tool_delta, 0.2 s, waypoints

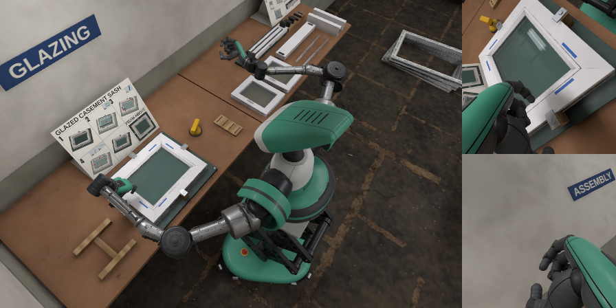R -10 867 1126, -96 22 15, 6 -37 93, 11, tips 17 29 107, 17 66 108, 6 44 74, -10 40 66, -21 39 59. L -383 1133 496, -28 95 -15, -55 -29 -78, 47, tips 14 -9 117, 14 -99 118, 7 -43 74, -10 -40 66, -21 -39 60. Base. Camera 1263, 4 84 54, 100 -5 0

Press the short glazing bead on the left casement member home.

R499499501500500500501t500500499i500500500m500500500r500500499l500500500 L510550477498489498495t501501501i501512501m500500500l500500500 B500500500
